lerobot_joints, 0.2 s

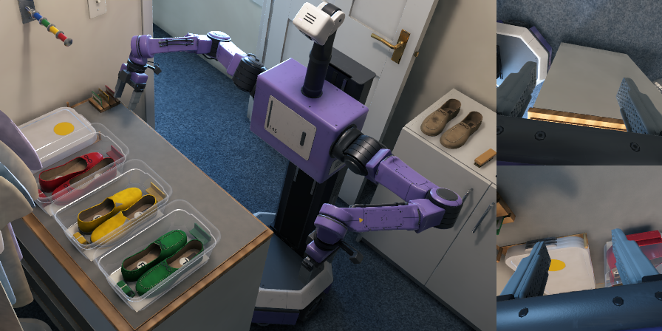R joints 120 120 76 118 -66 -100 29, 376 -546 931, 42 1 -91, -1 100 0, 72. L joints 156 79 36 115 -35 -119 -18, 418 379 980, 0 0 -100, 100 0 0, 94. Torso joints 672. Base. Camera 1214 729 2204, -54 -43 -72, -71 70 11
{"right_j1.pos": 120.0, "right_j2.pos": 119.9, "right_j3.pos": 76.1, "right_j4.pos": 118.1, "right_j5.pos": -65.7, "right_j6.pos": -99.8, "right_j7.pos": 29.2, "right_grip.pos": 77, "left_j1.pos": 156.3, "left_j2.pos": 79.3, "left_j3.pos": 36.1, "left_j4.pos": 115.3, "left_j5.pos": -35.5, "left_j6.pos": -119.0, "left_j7.pos": -18.3, "left_grip.pos": 100, "t1.pos": 672.1, "forward.pos": 0.0, "left.pos": 0.0, "turn_left.pos": 0.0}

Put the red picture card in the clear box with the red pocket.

{"right_j1.pos": 122.6, "right_j2.pos": 126.9, "right_j3.pos": 76.5, "right_j4.pos": 111.8, "right_j5.pos": -66.1, "right_j6.pos": -98.5, "right_j7.pos": 15.4, "right_grip.pos": 77, "left_j1.pos": 156.3, "left_j2.pos": 79.2, "left_j3.pos": 36.1, "left_j4.pos": 115.3, "left_j5.pos": -35.5, "left_j6.pos": -118.9, "left_j7.pos": -18.3, "left_grip.pos": 100, "t1.pos": 672.2, "forward.pos": 0.0, "left.pos": 0.0, "turn_left.pos": 0.0}
